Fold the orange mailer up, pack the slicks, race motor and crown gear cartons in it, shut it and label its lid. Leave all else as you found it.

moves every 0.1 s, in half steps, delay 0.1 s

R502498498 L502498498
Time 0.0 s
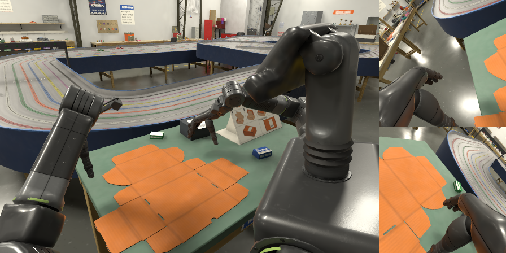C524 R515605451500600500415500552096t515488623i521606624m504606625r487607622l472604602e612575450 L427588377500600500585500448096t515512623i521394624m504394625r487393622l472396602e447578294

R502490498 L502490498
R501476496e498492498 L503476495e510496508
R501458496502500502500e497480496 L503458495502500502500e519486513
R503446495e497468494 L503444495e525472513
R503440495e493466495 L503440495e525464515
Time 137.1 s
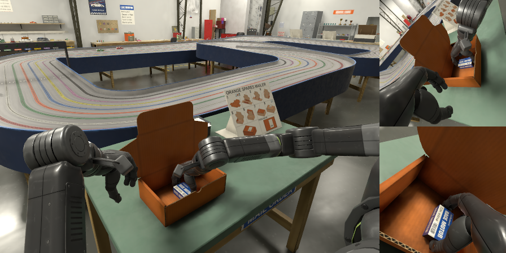C524 R499628399500600500437500578071t515505624i524591626m506590625r490542556l478542551e591583404 L463591358504599513472514405036t515479625i524428626m507428625r490460566l478461560e471592272

Rt500495500i500504500m500504500r500500503l501498502
Rt500496500i500502500m500503500r500499504l500499503
Rr500497505l501498505
Rr500499505l500500504
R502496500r500499504l500499502
Rr500501503l500500502
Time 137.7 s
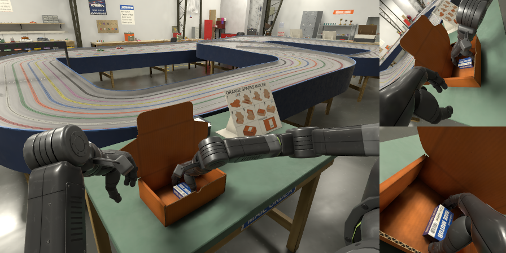C524 R499628399500600500438500578077t515501624i524593626m506593625r490540563l478540556e591583404 L463591358504599513472514405036t515479625i524428626m507428625r490460566l478461560e471593272

R502492500r500500502
R502492500r500500502l500500502
R502470500
R504438499
R502428500l501499501
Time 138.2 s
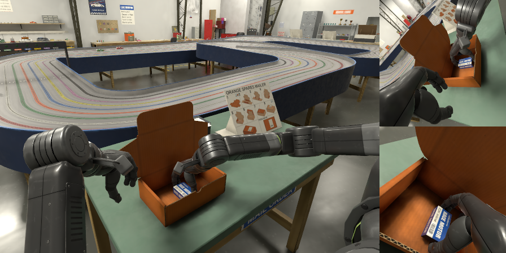C524 R499622399500600500437500578077t515501624i524593626m506593625r490540566l478540559e590581405 L463591358504599513472514405036t515479625i524428626m507428625r490460566l478461560e471593272

R502456500
hold
hold
hold
R504450501502492500500t500494500i500506500m500506500e499472515
R511408504504484499500t500489499i500511499m500512500e505450526
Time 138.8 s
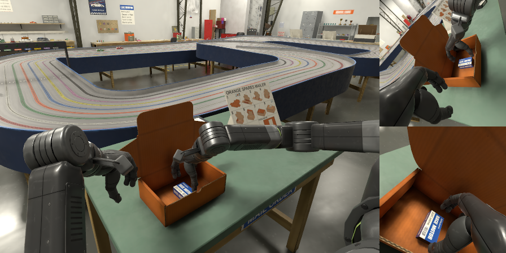C524 R499617399500600500437500578078t515501624i524593626m506593625r490540566l479539559e589577407 L463591358504599513472514405036t515479625i524428626m507428625r490460566l478461560e471593272

R539402521506478499500t500488499i500511499m500512500
R568432538506476497500i500507499
R592466553506476497500
R601488558506478497500
R604500561506480497500
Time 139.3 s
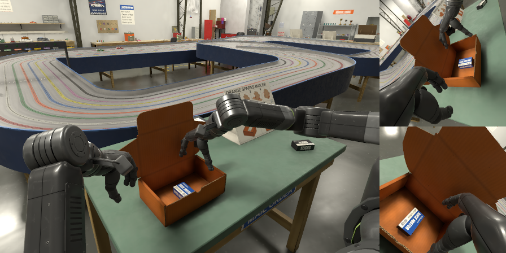C524 R513599408501600506423497564096t515488623i524606624m506606626r490540566l479539559e608569416 L463591358504599513472514405036t515479625i524428626m507428625r490460566l478461560e471593272

R603500559506480497500e625484514
R606500561504480497500e629476505
R605502559504480497500e629474495
R603500559504480499500
R603502559506480499500
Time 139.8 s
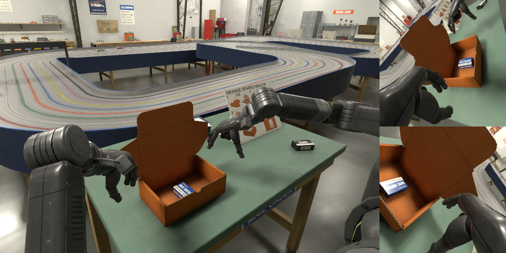C524 R539600424502599510413497549096t515488623i524606624m506606626r490540566l479539559e640564417 L463591358504599513472514405036t515479625i524428626m507428625r490460566l478461560e471593272

R601502560506480497500
R603500559506480497500
R601500558504482497500
R605500559506482499500
R603500559506480499500
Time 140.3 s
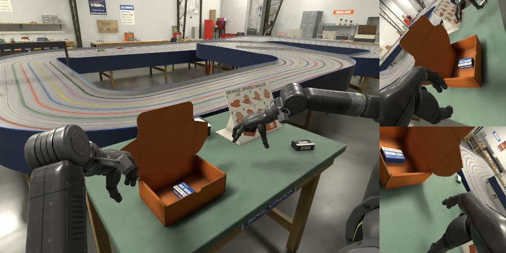C524 R564601439502599515406496534096t515488623i524606624m506606626r490540566l479539559e665556408 L463591358504599513472514405036t515479625i524428626m507428625r490460566l478461560e471593272

R604500561506480497500
R601500560506480497500
R601500560506480497500
R603500559506480497500
R601500558506480497500
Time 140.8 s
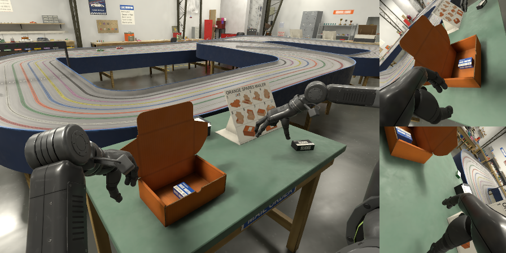C524 R590601456500598520401497517096t515488623i524606624m506606626r490540566l479539559e678548399 L463591358504599513472514405036t515479625i524428626m507428625r490460566l478461560e471593272

R603502559506478497500
R601502558506478497500
R601500558506480497500
R601500558506480497500
R599506556506478497500
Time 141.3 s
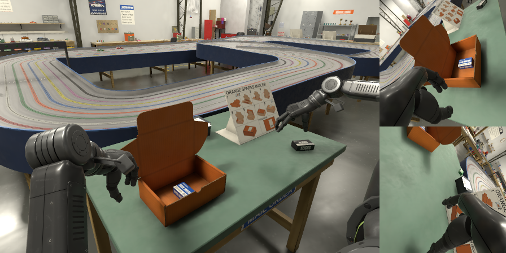C524 R619602473498597524400498497096t515488623i524606624m506606626r490540566l479539559e679547398 L463591358504599513472514405036t515479625i524428626m507428625r490460566l478461560e471593272

R594516555506478497500
R575546542506484497500
R548570527504492497500e472526522
R523556512
R507520505
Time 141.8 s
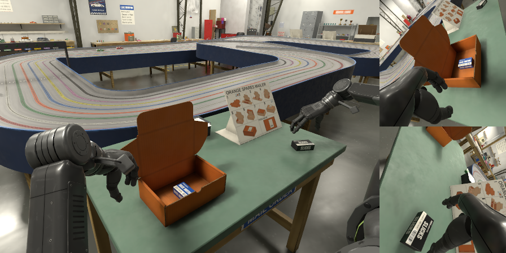C524 R635613483495596527401499485096t515488623i524606624m506606626r490540566l479539559e673553403 L463591358504599513472514405036t515479625i524428626m507428625r490460566l478461560e471592272

hold
hold
hold
L500498498
hold
R497496496
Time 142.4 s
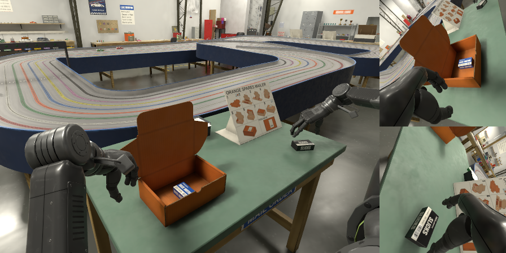C524 R635614483496596527401500486096t515488623i524606624m506606626r490540566l479539559e673553403 L463591358504599513472514405036t515479625i524428626m507428625r490460566l478461560e471592272

hold
hold
hold
R500516500
R500536500500502500500
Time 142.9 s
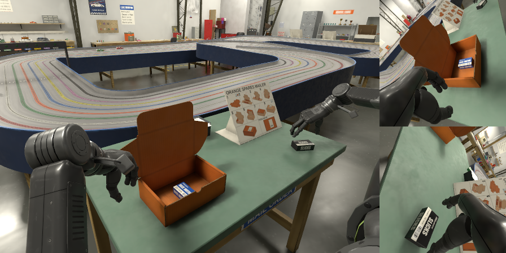C524 R635615483496596527401500486096t515488623i524606624m506606626r490540566l479539559e673553403 L463591358504599513472514405036t515479625i524428626m507428625r490460566l478461560e471592272

R500548500500504500500
R500546498
R500546498
R500544498
R498526498
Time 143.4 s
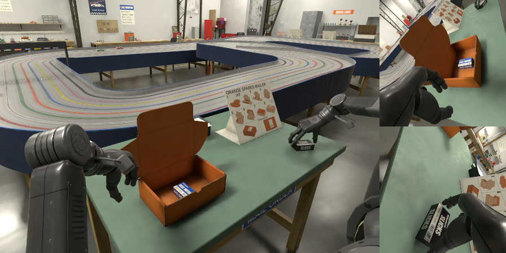C524 R635627483496596527401500487096t515488623i524606624m506606626r490540566l479539559e670558404 L463591358504599513472514405036t515479625i524428626m507428625r490460566l478461560e471592272

hold
R500496498
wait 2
Rt500509502i500495501m500495500
Rt500515502i500489501m500489500
Rt500508502m500489500
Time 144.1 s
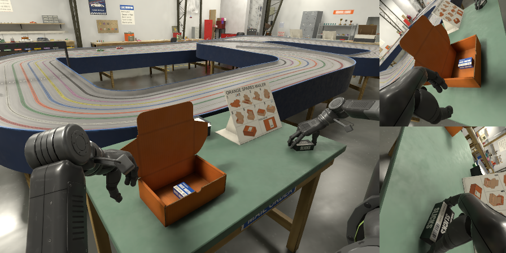C524 R635629483497596527401500487096t515490623i524603625m506603626r490540566l479539559e670559404 L463591358504599513472514405036t515479625i524428626m507428625r490460566l478461560e471592272

Rt500501502i500498501m500501500
Rt501509504i499498502m500499500r500500499l500500499
Rt501515504i499494502m500496501r500500497l500500498
R500498498t500517503i499489502m500492500l501500497
Rr500500497
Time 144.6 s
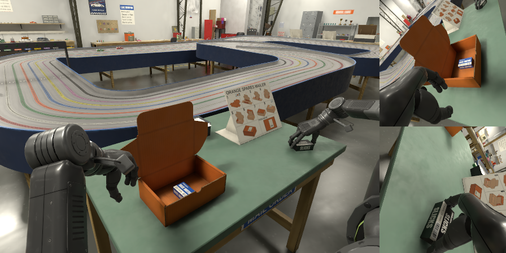C524 R635628483497596527401500487087t515497626i524600626m506598626r491540564l479539557e670559404 L463591358504599513472514405036t515479625i524428626m507428625r490460566l478461560e471592272

Rt500514502i500490502m500494500r500500497l501501497
Rm500494500
Rr500500497l500500498
Rr499500497l500500498
hold
hold
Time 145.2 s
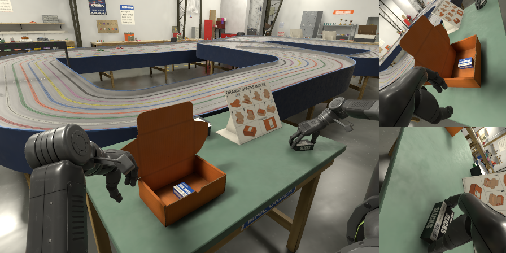C524 R635629483497596527401500487086t514497626i524599626m506597626r490540559l479540553e670559404 L463591358504599513472514405036t515479625i524428626m507428625r490460566l478461560e471592272

Rt500506501i500495501m500497500r500500499
Rt500499500i500499500m500499500r501500501l500500501
Ri500501500m500501500
Rt500499500i500502500m500502500r500500501
Rm500503500
Rt501500500i500501500m500503500
Rt501497499i500502499m500507500r500500502l500500502
Rt501494498i500503499r500501503
Rt501493498r500501503
Rt500496499r499501503l500500502
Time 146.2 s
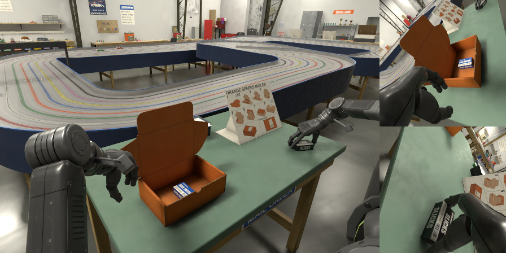C524 R635629483497596527401500487096t515491624i524605624m507606626r491540562l478540556e670559404 L463591358504599513472514405036t515479625i524428626m507428625r490460566l478461560e471592272

Rr500500502
Rr500500502l500500502
Rr500500502l500500502
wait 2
Rl501500501
R500480498
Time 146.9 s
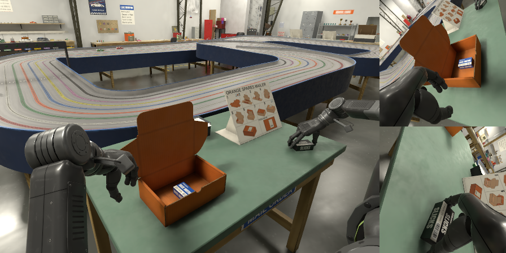C524 R635629483497596527401500487096t515488623i524606624m507606626r490541566l478539559e670559404 L463591358504599513472514405036t515479625i524428626m507428625r490460566l478461560e471592272

R500454498
R500430498
R500422498
R500436498
R499468496
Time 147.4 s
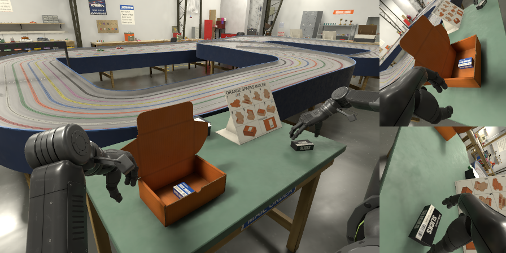C524 R635614483497596527401500487096t515488623i524606624m507606626r490541566l479539560e673553403 L463591358504599513472514405036t515479625i524428626m507428625r490460566l478461560e471592272

hold
hold
hold
R498498498
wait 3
R498516498500498500500
R498536498500494500500
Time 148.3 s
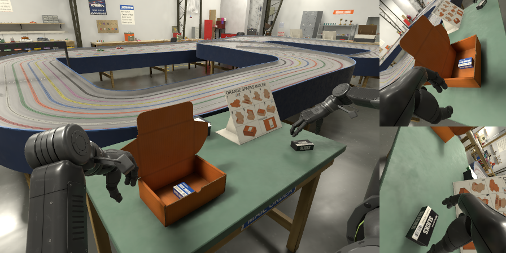C524 R635614483497596527401500487096t515488623i524606624m507606626r490541566l479539560e673554403 L463591358504599513472514405036t515479625i524428626m507428625r490460566l478461560e471592272

R496548499500494500500
R496546499500494500500
R498546498e483516507
R500542498
R500526498
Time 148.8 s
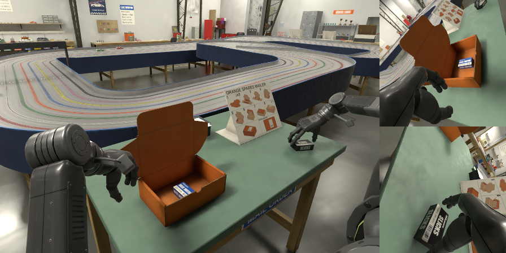C524 R634626483495596527401500483096t515488623i524606624m507606626r490541566l479539560e668559405 L463591358504599513472514405036t515479625i524428626m507428625r490460566l478461560e471593272

hold
hold
R502496498
hold
Rt500505501i500491501m500495499
Rt500511501i500485501m500489499
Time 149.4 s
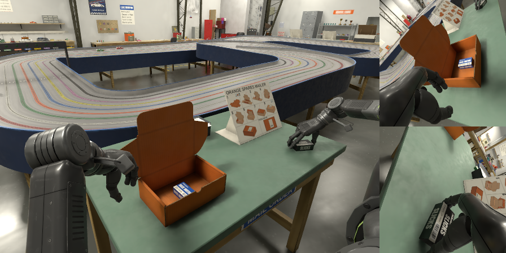C524 R634629483495596527401500483096t515488623i524606624m507606626r490541566l479539560e668559406 L463591358504599513472514405036t515479625i524428626m507428625r490460566l478461560e471593272

Rt500511501m500488500
Rt500505500i500495500m500494500
Rt500499500i499501500m500495500
Rt500507501i499495501m500497500l500500499
Rt500515502i499491501m500495501r500500497l500500497
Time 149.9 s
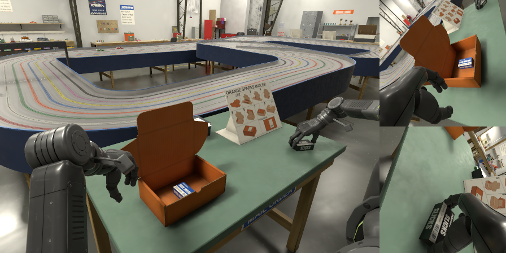C524 R634629483495596527401500483084t515496624i524595625m506594625r490541566l479539560e668559405 L463591358504599513472514405036t515479625i524428626m507428625r490460566l478461560e471593272

Rt500522501i500489501m500493500
Rt501520501r500500497
Ri499489501m500492500r500500497l501501498
Rl501501498
Rr500500497l501501498
Rr500500497l500500498
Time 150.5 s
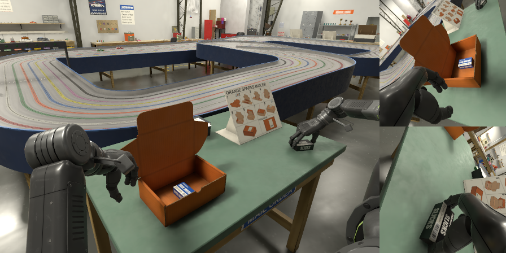C524 R634629483495596527401500483080t515499625i524593625m507594626r490541560l479541554e668559406 L463591358504599513472514405036t515479625i524428626m507428625r490460566l478461560e471593272

hold
Rr500501497l500500498
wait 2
R500452498r499501499l500501499
R498408498
R493380495
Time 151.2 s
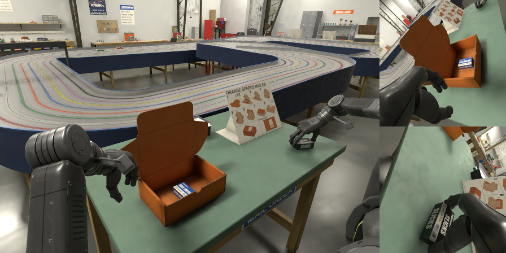C524 R634618484495596527401500483079t515499625i524593625m507594626r490542557l478542552e670556404 L463591358504599513471514405036t515479625i524428626m507428625r490460566l478461560e471593272

R483388487500502500500
R458414473500510500500
R428446457500518500500
R406472445500524500500
R401488442500524502500
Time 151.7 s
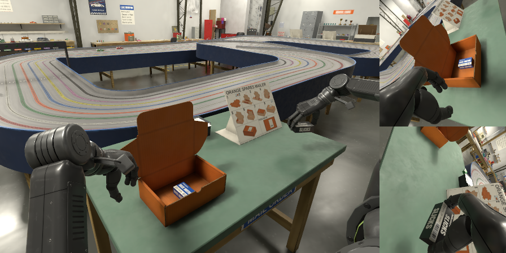C524 R622602476499596527400501494079t515499625i524593625m507593626r490542556l478542552e679547399 L463591358504599513472514405036t515479625i524428626m507428625r490460566l478461560e471593272

R399494440500524502500
R399494440500524502500
R399494440500524502500
R399494440500524502500
R399494440498524500500
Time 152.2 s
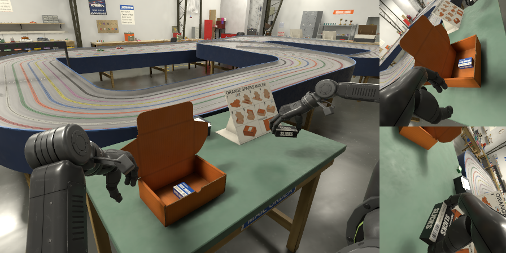C524 R597601461504596528401500515079t515499625i524593625m507593626r490542556l478542552e679547398 L463591358504599513472514405036t515479625i524428626m507428625r490460566l478461560e471593272

R399494440498524500500
R401494442500524502500e456524535
R399494442500524502500e443524542
R399494442500524500500e430532546
R401496440500524500500
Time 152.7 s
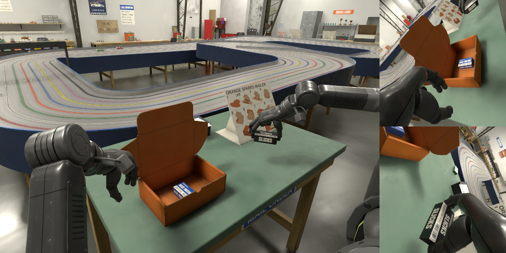C524 R572601446510596525406500535079t515499625i524593625m507593626r490542556l478542552e666554408 L463591358504599513472514405036t515479625i524428626m507428625r490460566l478461560e471593272

R401494442500524500500
R399494440500524500500
R401496442500524500500
R401496440500524500500
R401494442502524500500
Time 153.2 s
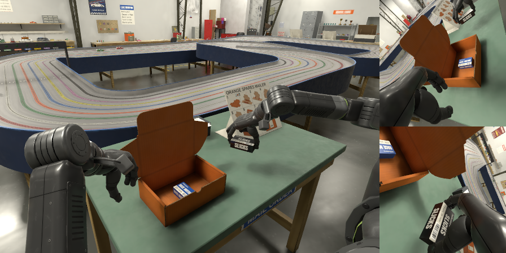C524 R547600431515596523416500554079t515499625i524593625m507593626r490542556l478542552e639565417 L463591358504599513472514405036t515479625i524428626m507428625r490460566l478461560e471592272

R401494442502524500500e363518510
R403496439500524500500e364510500
R403494441500522500500
R403496441500522500500
R405500443500522500500
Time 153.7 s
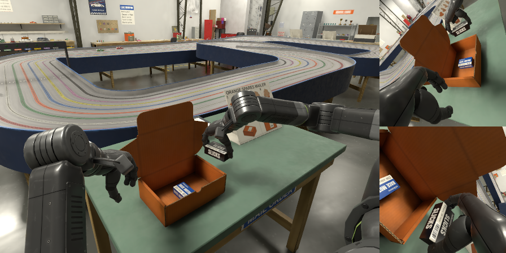C524 R522599416519596519429500570079t515499625i524593625m507593626r490542556l478542552e604568415 L463591358504599513472514405036t515479625i524428626m507428625r490460566l478461560e471592272

R419522451500520500500
R435540462502516502500
R465534478
R488514490500504502500
hold
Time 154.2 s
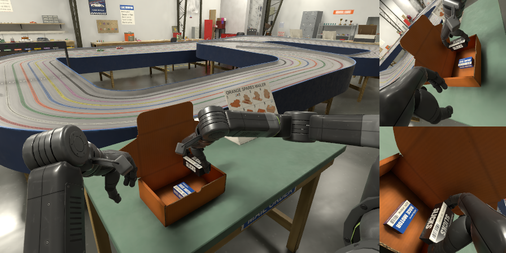C524 R508606408522596517437500578079t515499625i524593625m507593626r490542556l478542552e587572408 L463591358504599513472514405036t515479625i524428626m507428625r490460566l478461560e471592272

hold
hold
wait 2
R504498501
hold
R504498501
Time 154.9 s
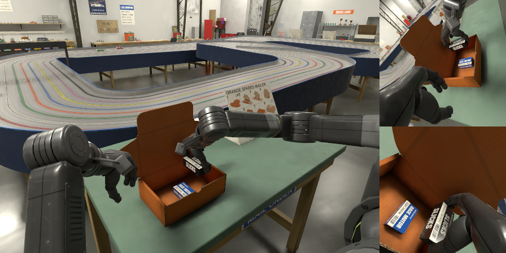C524 R509606408521596517438500578079t515499625i524593625m507593626r490542556l478542552e587572408 L463591358504599513472514405036t515479625i524428626m507428625r490460566l478461560e471592272

hold
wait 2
R504534499e504510499
R504570499
R504590501
R504584501500500500500
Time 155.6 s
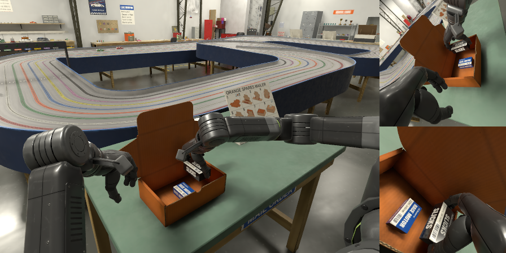C524 R509617408521596517438500578079t515499625i524593625m507593626r490542556l478542552e589576407 L463591358504599513472514405036t515479625i524428626m507428625r490460566l478461560e471593272

R504560499
R502532500
R500514500
R502514500
hold
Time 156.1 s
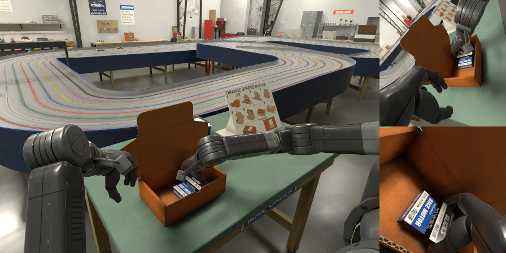C524 R509627408522596517437500578079t515499625i524593625m507593626r490542556l478542552e590581405 L463591358504599513472514405036t515479625i524428626m507428625r490460566l478461560e471593272

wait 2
Rt501514501i500491500m499494499r500501499
Rt500505500i500497500m500498500
Rt500499500i500501500m500501500r500499500
Rt500499500i500502500m500502500r500499500
Rt500499500i500502500m500502500
Rt500499500i500502500m500502500
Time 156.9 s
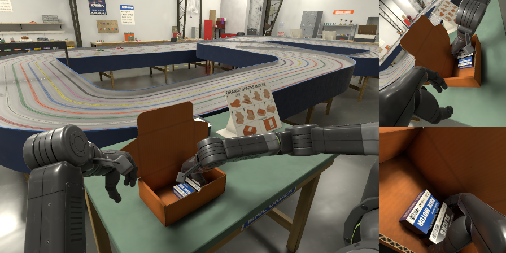C524 R509628408521596517437500578084t515497624i524595625m506595625r490542556l478542551e590581405 L463591358504599513472514405036t515479625i524428626m507428625r490460566l478461560e471593272

Rt500497500i500504500m500504500
Rm500503500
Rm500503500r500499502l500499501
Ri500501500r500499506l501497503
Rr500499505l501498505
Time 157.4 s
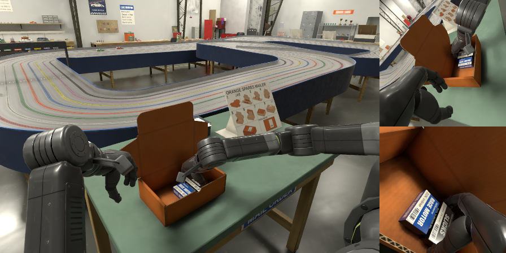C524 R509628408521596517437500578091t515494624i524600625m507599625r490541557l478541552e590581405 L463591358504599513472514405036t515479625i524428626m507428625r490460566l478461560e471593272

R504496499
Rr500500502l500500502
R502492500r500500502l500500502
R502486500r500500502
R502454500r500500502l500500502e494476509
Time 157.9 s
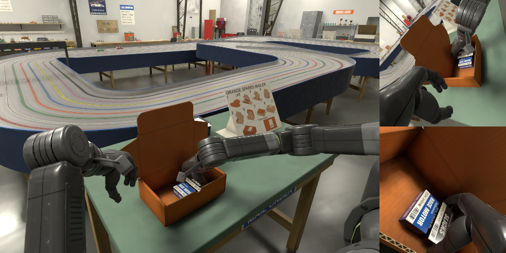C524 R509627408521596517437500578092t515493624i524600625m507600625r490540563l479539557e590581405 L463591358504599513472514405036t515479625i524428626m507428625r490460566l478461560e471593272

R502428500r500500502e492464514
R502438500r500500502l500500502
R504474499
hold
hold
